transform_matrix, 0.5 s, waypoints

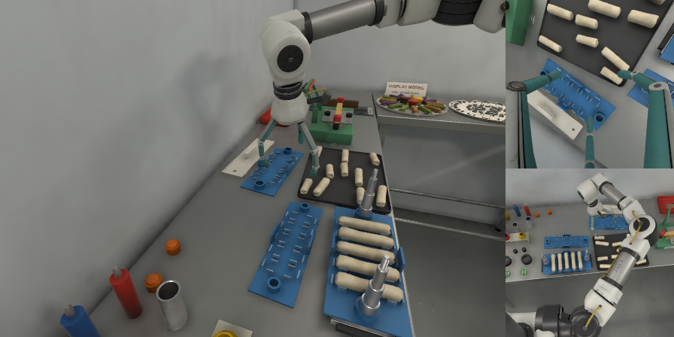R 635 -328 81, -2 -33 -94, 2 94 -33, 127, tips 0 -70 200, 61 35 200, -60 35 200. Base. Camera 488 263 414, 35 -78 -52, -92 -40 -2
matrix: -1.000 0.021 -0.021 0.635 0.027 0.944 -0.330 -0.328 0.012 -0.331 -0.944 0.081; gripper: 0.127; thumb: 0.000 -0.070 0.200; index: 0.061 0.035 0.200; middle: -0.060 0.035 0.200
base: 0.000 0.000 0.000

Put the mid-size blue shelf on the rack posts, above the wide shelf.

matrix: -0.999 0.049 -0.019 0.702 0.052 0.913 -0.404 -0.412 -0.002 -0.404 -0.915 0.073; middle: -0.061 0.035 0.200
